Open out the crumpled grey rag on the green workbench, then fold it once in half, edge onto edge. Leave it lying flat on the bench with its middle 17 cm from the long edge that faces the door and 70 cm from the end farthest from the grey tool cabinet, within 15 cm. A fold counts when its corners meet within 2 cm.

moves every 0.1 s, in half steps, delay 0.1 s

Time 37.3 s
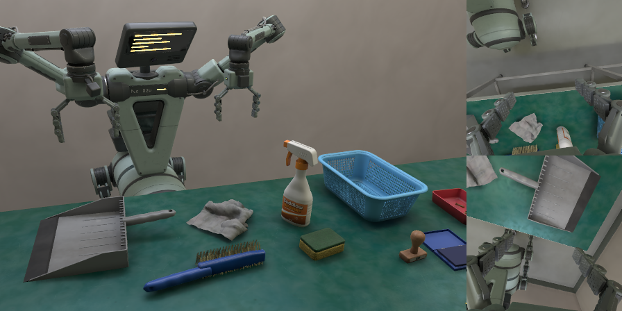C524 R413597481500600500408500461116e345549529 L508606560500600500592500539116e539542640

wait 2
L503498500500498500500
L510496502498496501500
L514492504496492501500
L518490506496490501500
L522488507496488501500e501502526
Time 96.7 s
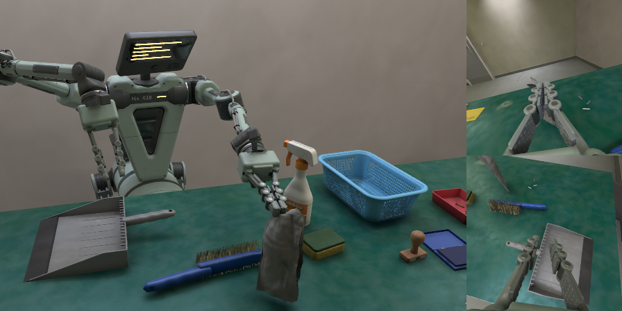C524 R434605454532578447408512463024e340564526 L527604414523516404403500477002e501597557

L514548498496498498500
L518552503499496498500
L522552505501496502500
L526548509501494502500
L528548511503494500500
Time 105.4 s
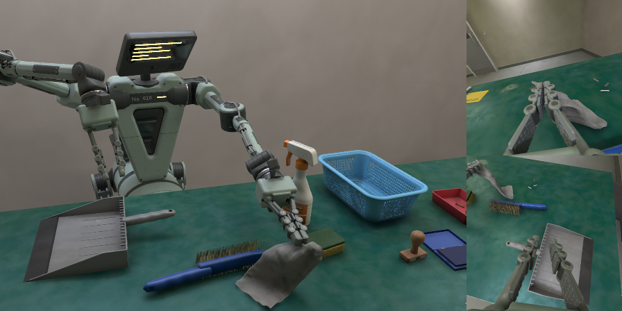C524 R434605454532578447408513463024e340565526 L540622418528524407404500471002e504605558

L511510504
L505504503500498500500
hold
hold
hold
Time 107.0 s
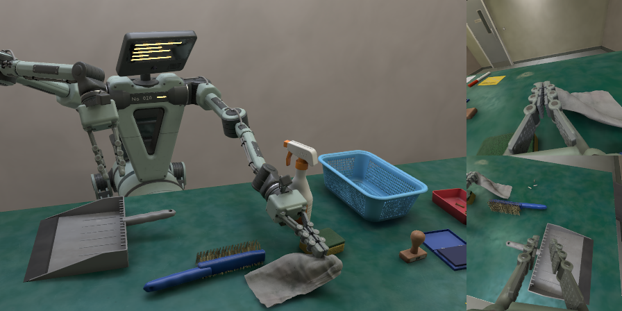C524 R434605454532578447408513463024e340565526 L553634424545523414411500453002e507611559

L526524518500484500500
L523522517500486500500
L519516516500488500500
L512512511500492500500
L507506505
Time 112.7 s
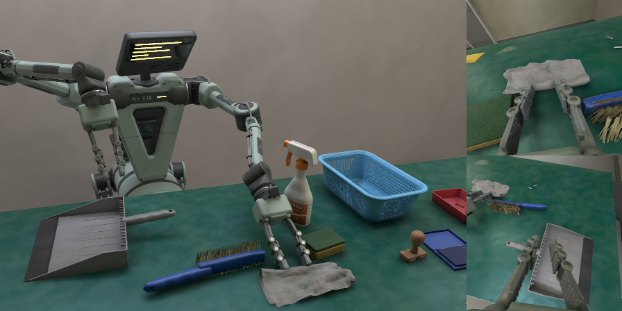C524 R434605455532578447408513463024e340564526 L541647431533547418407500463045e517606565

hold
L502504496
hold
L503504495
L503504492
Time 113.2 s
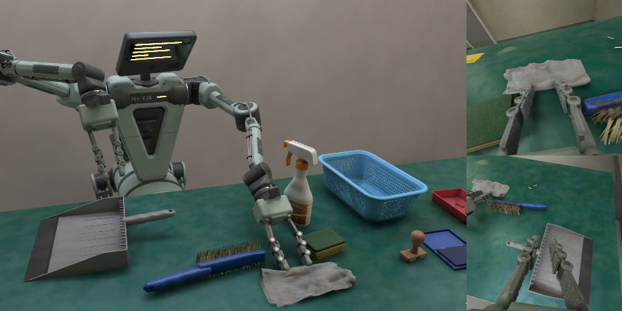C524 R434605455532578447408513463024e340564526 L541647430533547418407500463045e516606564

L503504492
L503504492
L505504493500498500500
hold
L500504497
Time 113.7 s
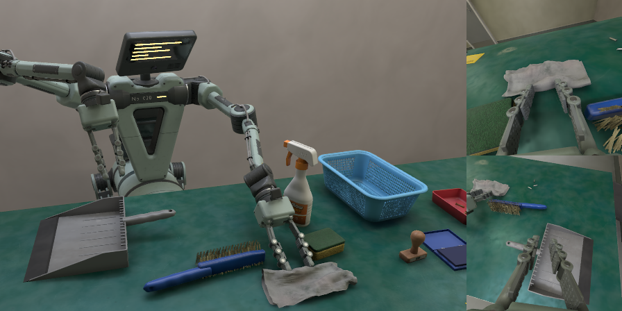C524 R434605455532578447408513463024e340564526 L542647429533547418407500462045e514607563

hold
hold
hold
L498504501
L497502505
L495500512
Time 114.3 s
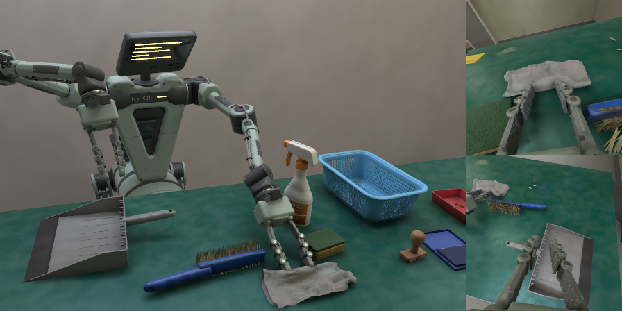C524 R434605454532578447408513463024e340564526 L542647429534547418407500462045e514607563

L491498518503502500500
L491494521
L491486521503500503500e526472518
L493476522
L491468523503500500500
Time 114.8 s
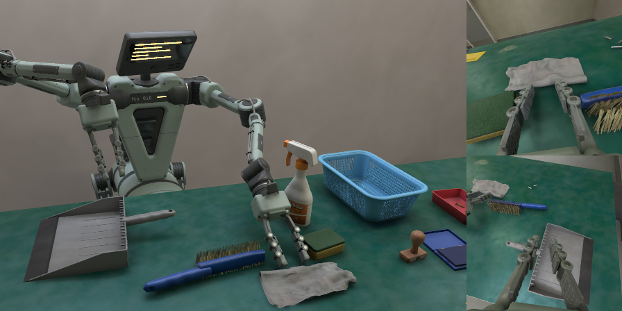C524 R434605454532578447408513463024e340564526 L540645434533549419407500462045e521603567

L491470523
L491470521
L495476515501500502500
L495486510
L498494504
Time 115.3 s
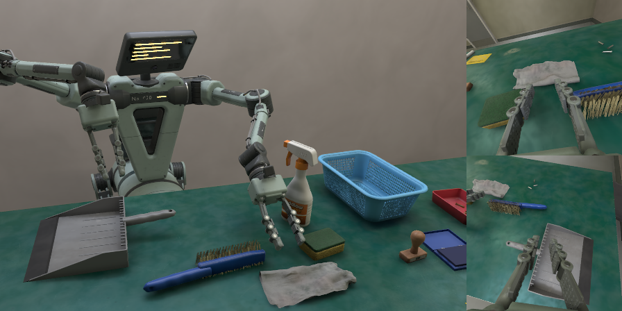C524 R434605454532578447408513463024e340564526 L537638439533550420407500462045e527596572

hold
hold
hold
L495506504503502500497
L492512509504502502485
L486520514505504503500
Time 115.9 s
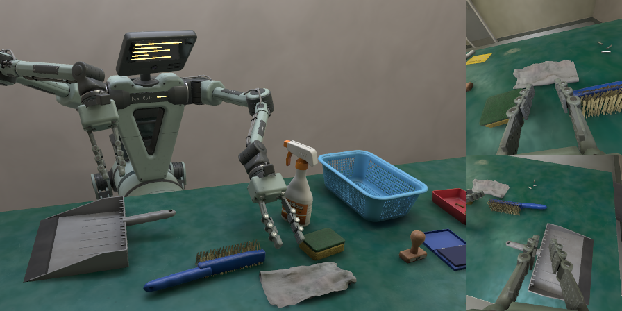C524 R434605454532578447408513463024e340564526 L537638440532551420407500463045e528596573

L479526515507508502500
L475526508507508502500
L470520499504506502500
L468512493503506500500
L468506490503506500500
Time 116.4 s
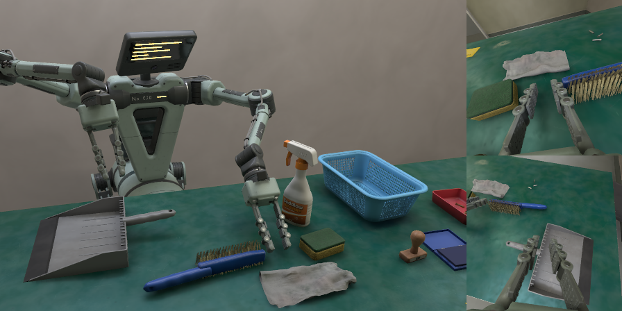C524 R434605454532578447408513463024e340564526 L530644442526555421405500469030e528597573

L468502488501504502500
L463502484500504500500
L464500486500504500500
L467500486500504500500
L467500486500504500500
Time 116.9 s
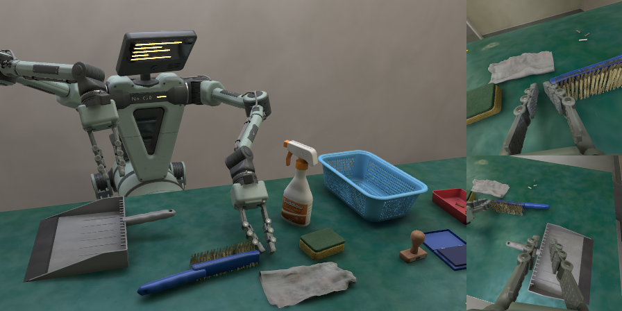C524 R434605454532578447408512463024e340564526 L521645439523556421404500472027e524598569

L467500486
L466500487498504501500
L471500488
L478500490500502500500
L484500493
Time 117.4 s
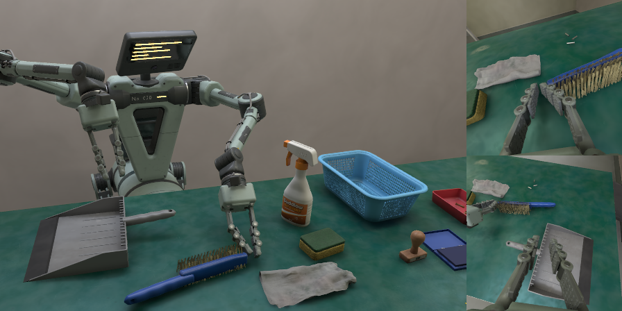C524 R434605454532578447408512463024e340564526 L513645435520556420403500475027e519598566

hold
hold
L499500498
hold
hold
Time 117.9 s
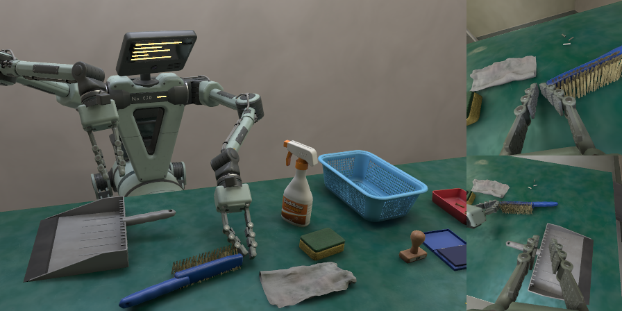C524 R434605454532578447408512463024e340564526 L512645435520556420403500475027e518599566

L506496500
L513492500499502498500
L520486493496500498500e501492502
L525482486494500500500
L525480474494500500500
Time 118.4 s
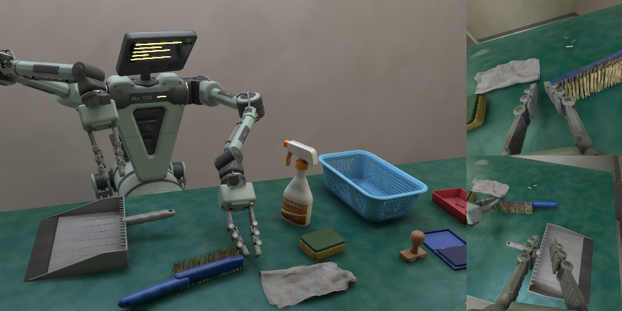C524 R434605454532578447408513463024e340564526 L515642434521554419403500475028e519598566

L524484464493500498500
L521486456493500498500
L519486458493500498500
L514490467
L509494479
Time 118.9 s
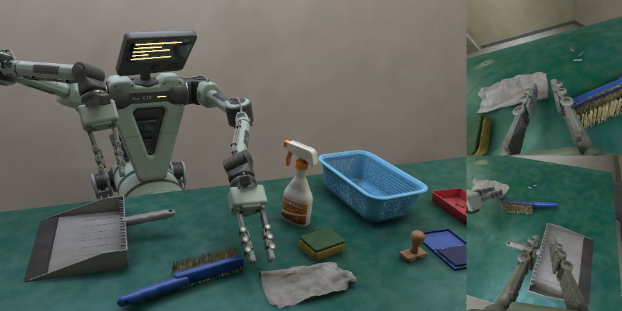C524 R434605454532578447408512463024e340564526 L521638423521549416403500476030e507602559

L505498490497500500500
hold
hold
hold
L502506499499502498500
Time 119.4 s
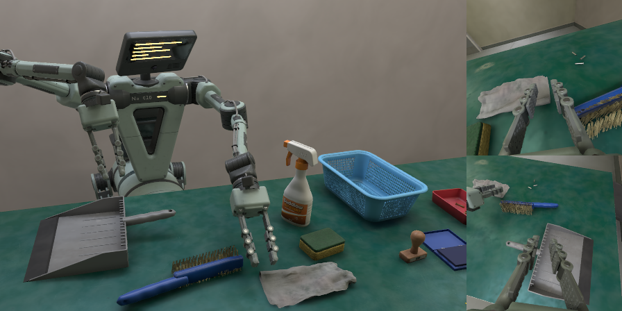C524 R434605454532578447408513463024e340564526 L522637422521549415403500476030e505603559

L503514497496504498500
L505524496494506500500
L506530495494508500500
L503530495494508500500
L502530496
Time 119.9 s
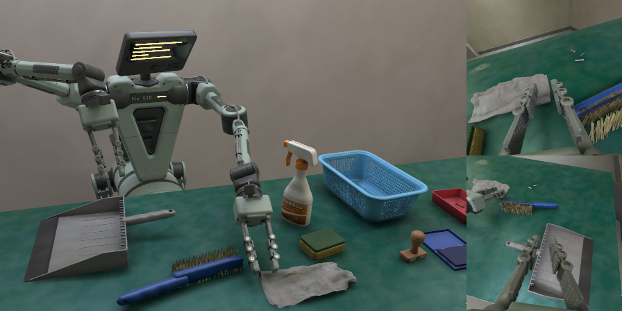C524 R434605454532578447408513463024e340564526 L523644420516544412402500482030e506609559

L502526499
L502520499
L500512500
L497510503
L495508507
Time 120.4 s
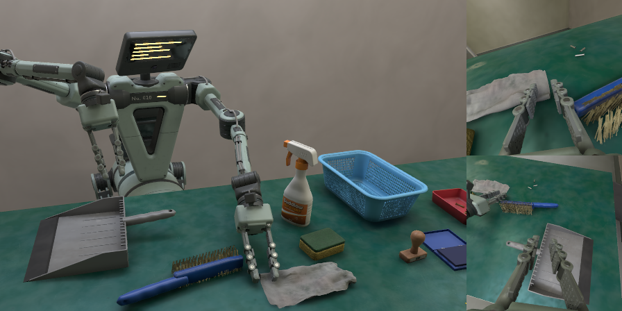C524 R434605455532578447408513463024e340564526 L523647420516543411402500482030e505611559

L494508508503500500497
L495508507
L498508507501500502492
L501508504
L504508505503500500487
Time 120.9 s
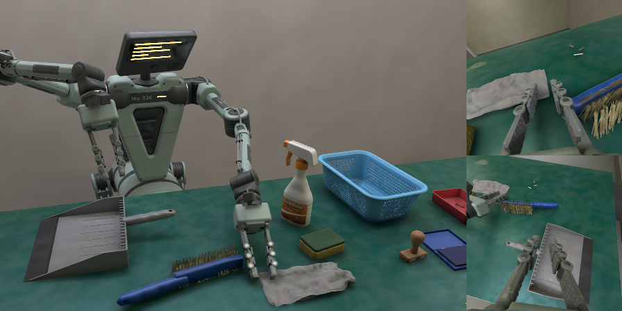C524 R434605455532578447408513463024e340564526 L523647422516543411402500482024e508610560

L503508503
L504508502501500502491
L507508502501500502492
L508508503501500502495
L507508502
